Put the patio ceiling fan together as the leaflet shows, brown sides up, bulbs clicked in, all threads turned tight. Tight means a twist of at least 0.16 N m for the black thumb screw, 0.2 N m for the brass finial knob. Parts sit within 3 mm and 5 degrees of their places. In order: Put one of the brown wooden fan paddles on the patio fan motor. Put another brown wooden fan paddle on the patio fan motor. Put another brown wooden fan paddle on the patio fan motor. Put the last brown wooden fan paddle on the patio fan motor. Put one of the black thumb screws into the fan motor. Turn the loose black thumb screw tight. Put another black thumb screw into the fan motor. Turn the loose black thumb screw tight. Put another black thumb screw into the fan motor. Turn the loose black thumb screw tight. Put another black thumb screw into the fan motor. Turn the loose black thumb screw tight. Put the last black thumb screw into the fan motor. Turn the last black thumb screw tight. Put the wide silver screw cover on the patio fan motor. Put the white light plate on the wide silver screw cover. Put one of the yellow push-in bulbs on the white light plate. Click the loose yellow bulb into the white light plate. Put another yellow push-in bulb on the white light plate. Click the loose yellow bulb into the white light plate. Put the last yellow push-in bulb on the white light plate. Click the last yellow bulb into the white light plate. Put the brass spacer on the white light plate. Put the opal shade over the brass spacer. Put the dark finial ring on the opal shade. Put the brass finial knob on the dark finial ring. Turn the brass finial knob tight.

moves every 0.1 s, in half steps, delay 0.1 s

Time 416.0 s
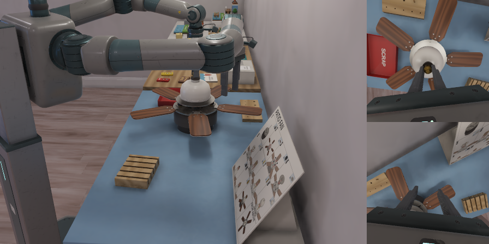C525 R549628593500600500435500424066e525565511 L517627644500600500509500400025e437547672

L497496499500650500500
L499496498500650500500
L499496498500650500500
L499496498500652500500e504518498
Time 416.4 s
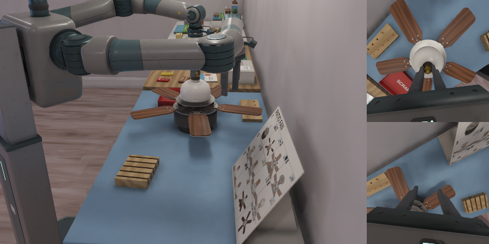C525 R549628593500600500435500424066e525565511 L517627644500600501432500427025e437550674

L496496497498652501500
L496496497498652501500
L496496497498650501500
L496496497498650501500
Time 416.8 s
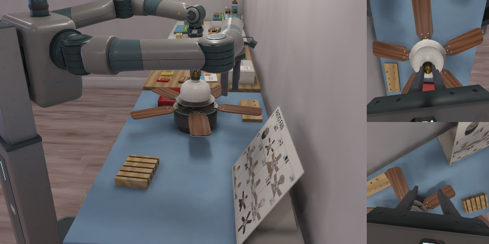C525 R549628593500600500435500424066e525565511 L517627644500600501400500504025e437553675

L496496497498650501500
L496496497500650500500
L496496497500652500500
L496496497500652500500
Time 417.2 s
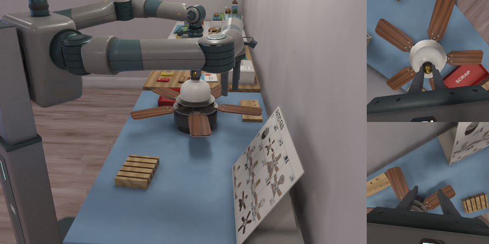C525 R549628593500600500435500424066e525565511 L517627644500600500437500577025e437556676

L495496498500652500500
L495496498500636500500
L495496498500594500500
hold
